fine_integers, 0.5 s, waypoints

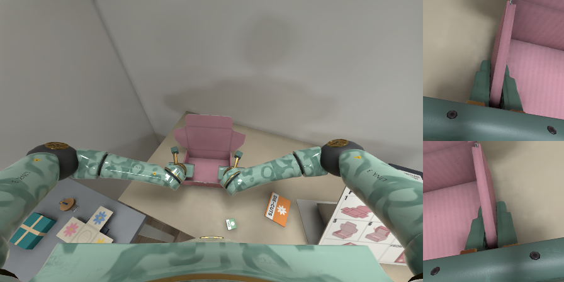R 431 -87 28, 64 -6 -77, -8 -100 1, 10. L 447 128 28, 64 -3 -77, -7 -100 -2, 10. Base. Head 0 52. Camera 113 0 636, 62 0 -78, 1 -100 0
43140,-8663,2813,29119,-1121,10588,969,44741,12806,2753,29466,-1194,10659,1016,0,0,0,63,9031

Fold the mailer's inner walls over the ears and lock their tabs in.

43492,-8643,2587,29139,-1125,10544,806,45084,12818,2480,29485,-1191,10612,845,-4,-2,0,66,9031
